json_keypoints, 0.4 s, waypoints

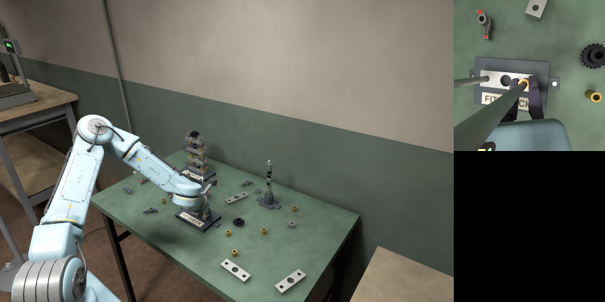R 593 55 47, 56 15 -81, 26 -97 0, 15. Base. Camera -26 -592 767, 67 58 -47, 63 -77 -5
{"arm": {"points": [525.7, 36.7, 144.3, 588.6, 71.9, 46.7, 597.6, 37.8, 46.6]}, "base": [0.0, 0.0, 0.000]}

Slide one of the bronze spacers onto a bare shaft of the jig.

{"arm": {"points": [525.1, 33.3, 148.8, 580.6, 93.0, 50.8, 602.8, 9.4, 50.5]}, "base": [-0.2, 0.0, 0.000]}
